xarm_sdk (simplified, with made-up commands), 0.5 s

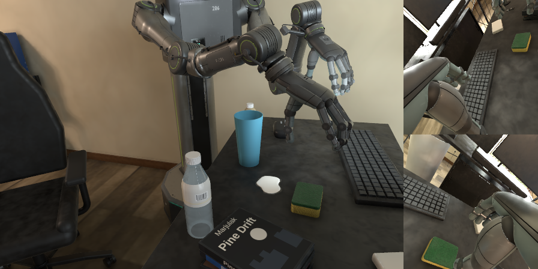R 926 -113 179, 10 -1 -100, 82 57 7, 86, tips 18 4 148, 25 108 149, 5 107 149, -15 108 145, -32 109 129. L 695 138 212, 0 0 -100, -100 0 0, 114, tips 18 13 147, 25 -124 148, 5 -124 149, -15 -125 145, -33 -123 122. Camera 1369 -561 471, -85 34 -41, 40 91 -8
right.set_servo_cartesian([926.4, -112.8, 179.2, 175.9, 3.8, 124.5])
right.set_gripper_position(639)
right.move_thumb(17.6, 4.1, 147.9)
right.move_index(24.9, 108.0, 149.1)
right.move_middle(4.8, 107.3, 149.1)
right.move_ring(-14.8, 108.4, 144.7)
right.move_little(-32.3, 108.6, 129.1)
left.set_servo_cartesian([695.1, 138.4, 212.1, 179.9, 0.0, -90.0])
left.set_gripper_position(850)
left.move_thumb(17.9, 12.6, 147.0)
left.move_index(25.1, -124.1, 148.4)
left.move_middle(4.8, -124.5, 149.1)
left.move_ring(-15.0, -125.3, 144.6)
left.move_little(-33.4, -123.0, 122.4)

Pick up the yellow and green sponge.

right.set_servo_cartesian([926.5, -112.6, 153.0, 175.9, 3.8, 124.5])
right.move_middle(4.8, 107.4, 149.1)
right.move_ring(-14.8, 108.0, 144.7)
right.move_little(-33.3, 110.2, 128.4)
left.set_servo_cartesian([694.6, 138.1, 185.3, 179.9, 0.0, -90.0])
